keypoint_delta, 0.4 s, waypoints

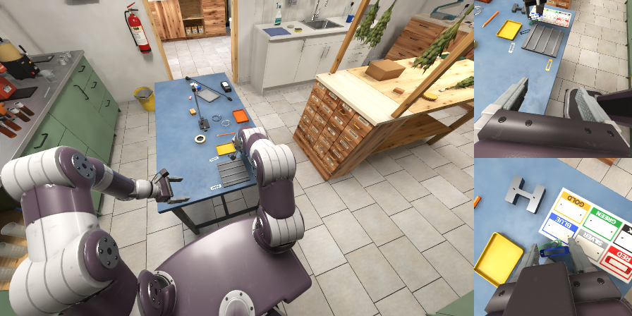R 57 794 640, 19 91 37, 87 2 -49, 59. L -247 662 318, 58 73 36, 45 8 -89, 94. Camera 845, 0 80 60, 100 0 0

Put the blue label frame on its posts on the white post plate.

R537476537506507485454521442 L500500500501500501501500501
